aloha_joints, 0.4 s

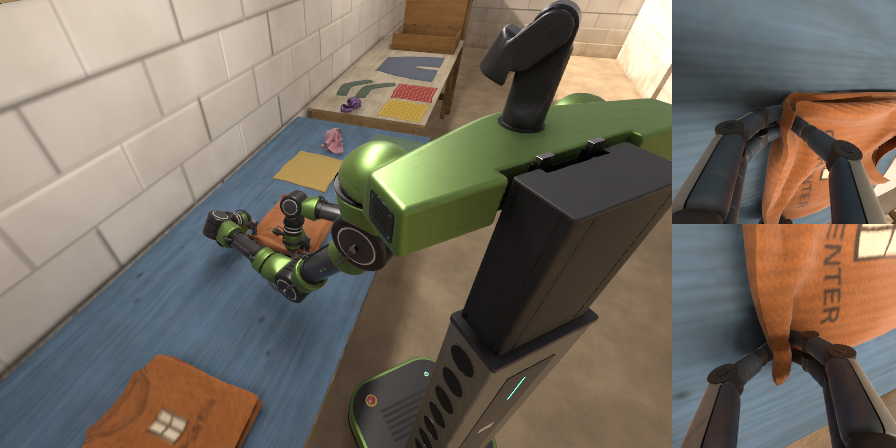R joints -48 47 47 20 -93 95, 521 249 828, 24 -25 -94, 66 -67 34, 5, tips 0 -13 146, 12 9 147, -12 9 147. L joints 29 30 68 58 -82 105, 674 397 828, 24 -25 -94, 65 -67 34, 4, tips 0 14 146, 12 -8 148, -12 -7 147. Torso joints 561. Base. Camera -315 461 1725, 69 -28 -67, -40 -92 -2
[0.514, 0.532, 1.191, 1.010, -1.429, 1.832, 0.03, 0.000, 0.014, 0.146, 0.012, -0.008, 0.148, -0.012, -0.007, 0.147, -0.834, 0.822, 0.819, 0.347, -1.617, 1.653, 0.04, 0.000, -0.013, 0.146, 0.012, 0.009, 0.147, -0.012, 0.009, 0.147, 0.561, 0.000, 0.000, 0.000]

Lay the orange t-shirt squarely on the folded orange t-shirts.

[0.502, 0.545, 1.236, 1.025, -1.444, 1.887, 0.00, 0.000, -0.008, 0.135, 0.012, 0.010, 0.139, -0.012, 0.010, 0.139, -0.824, 0.818, 0.906, 0.328, -1.698, 1.669, 0.00, 0.000, 0.009, 0.135, 0.012, -0.006, 0.140, -0.012, -0.008, 0.139, 0.561, 0.000, 0.000, 0.000]
